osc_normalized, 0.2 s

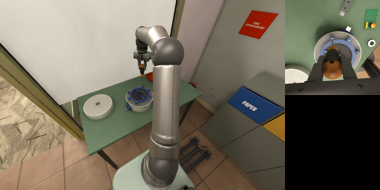R 577 -225 302, 0 0 -100, -83 -55 0, 31. Base. Camera 1 110 723, 59 -34 -73, -50 -86 0

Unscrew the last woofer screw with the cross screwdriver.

[0.007, 0.003, -0.001, -0.003, -0.006, -0.715, 0.62, 0.000, 0.000, 0.000]
